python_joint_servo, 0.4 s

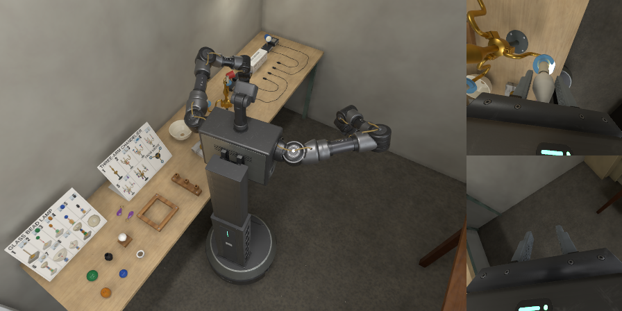R joints 116 63 -126 120 -67 -36 -9, 538 -481 328, 57 -29 -77, -47 -88 -1, 46. L joints 110 22 -122 91 -67 17 -30, 574 222 306, 1 2 -100, -13 -99 -2, 45. Torso joints 938. Base. Camera -828 -419 1752, 52 28 -80, 43 -90 -4
right.servo_j([2.018, 1.096, -2.199, 2.102, -1.163, -0.624, -0.157])
right.gripper.move(0.046)
left.servo_j([1.915, 0.389, -2.124, 1.588, -1.165, 0.290, -0.526])
left.gripper.move(0.045)
torso.move(0.938)
base.move(0.000, 0.000, 0.000)

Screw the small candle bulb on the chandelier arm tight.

left.servo_j([1.854, 0.414, -2.005, 1.566, -1.273, 0.239, 0.174])
